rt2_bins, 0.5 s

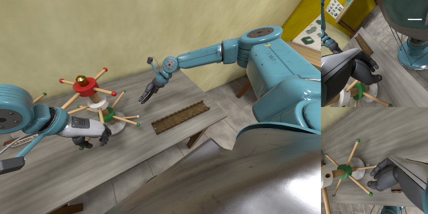R 489 -147 175, -23 91 -34, 48 -20 -85, 17, tips 15 31 125, 22 63 125, 4 64 126. L 352 83 223, 4 26 -97, 11 96 26, 20, tips 15 -29 124, 21 -64 126, 4 -64 125. Base. Head -32 53. Camera 134 -39 588, 51 -32 -80, -53 -85 0

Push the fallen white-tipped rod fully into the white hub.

0 124 108 72 75 81 143 208 128 128 128 128 128 128 128 128 128 128 128 128 128 128 128 202 128 128 128 128 128 128 128 128 128 128 128 128 128 128
